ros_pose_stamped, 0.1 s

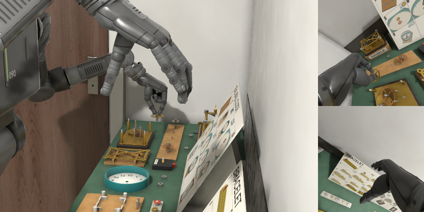R 429 -371 434, 0 0 -100, 100 0 0, 96, tips 15 -12 123, 21 106 124, 4 106 125, -13 107 122, -28 104 102. L 330 553 118, 7 1 -100, -98 -17 -7, 0, tips 15 -37 124, 16 -56 125, 7 -44 67, -10 -41 59, -22 -41 54. Base. Camera 540 -1077 621, -12 95 -28, 99 13 2
right_pose: {position: {x: 0.4290, y: -0.3707, z: 0.4341}, orientation: {x: -0.708, y: -0.707, z: 0.000, w: 0.002}}
right_gripper: {position: 0.0960}
right_thumb: {thumb_x: 0.0149, thumb_y: -0.0121, thumb_z: 0.1231}
right_index: {index_x: 0.0211, index_y: 0.1056, index_z: 0.1242}
right_middle: {middle_x: 0.0039, middle_y: 0.1063, middle_z: 0.1253}
right_ring: {ring_x: -0.0125, ring_y: 0.1067, ring_z: 0.1216}
right_little: {little_x: -0.0281, little_y: 0.1044, little_z: 0.1022}
left_pose: {position: {x: 0.3305, y: 0.5527, z: 0.1183}, orientation: {x: -0.764, y: 0.644, z: -0.022, w: 0.028}}
left_gripper: {position: 0.0000}
left_thumb: {thumb_x: 0.0154, thumb_y: -0.0375, thumb_z: 0.1236}
left_index: {index_x: 0.0161, index_y: -0.0557, index_z: 0.1251}
left_middle: {middle_x: 0.0067, middle_y: -0.0443, middle_z: 0.0668}
left_ring: {ring_x: -0.0097, ring_y: -0.0409, ring_z: 0.0592}
left_little: {little_x: -0.0215, little_y: -0.0407, little_z: 0.0536}
base: {forward: 0.0000, left: 0.0000, turn_left: 0.000}

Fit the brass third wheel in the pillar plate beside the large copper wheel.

right_pose: {position: {x: 0.4284, y: -0.3709, z: 0.4343}, orientation: {x: -0.708, y: -0.707, z: 0.000, w: 0.002}}
right_thumb: {thumb_x: 0.0149, thumb_y: -0.0120, thumb_z: 0.1231}
left_pose: {position: {x: 0.2835, y: 0.5351, z: 0.1238}, orientation: {x: -0.764, y: 0.644, z: -0.022, w: 0.025}}
left_gripper: {position: 0.0005}
left_thumb: {thumb_x: 0.0164, thumb_y: -0.0435, thumb_z: 0.1226}
left_index: {index_x: 0.0171, index_y: -0.0487, index_z: 0.1231}
left_middle: {middle_x: 0.0067, middle_y: -0.0443, middle_z: 0.0648}
left_ring: {ring_x: -0.0097, ring_y: -0.0419, ring_z: 0.0582}
left_little: {little_x: -0.0209, little_y: -0.0406, little_z: 0.0532}
base: {forward: -0.0002, left: 0.0000, turn_left: 0.000}
